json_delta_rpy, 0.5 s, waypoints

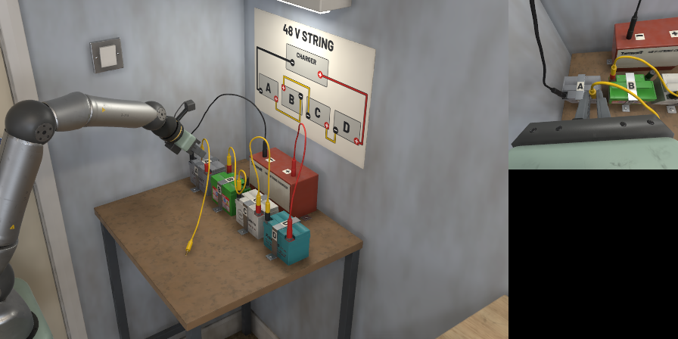R 677 153 956, 67 13 -73, 11 -99 -7, 11. Camera -4 -1161 1722, 48 73 -49, 83 -56 -1

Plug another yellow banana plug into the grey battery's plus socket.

{"arm": {"position": {"x": 13.5, "y": -0.5, "z": -5.9}, "rotation": {"roll": -1.9, "pitch": -2.6, "yaw": 2.4}, "grip": 0.00}}
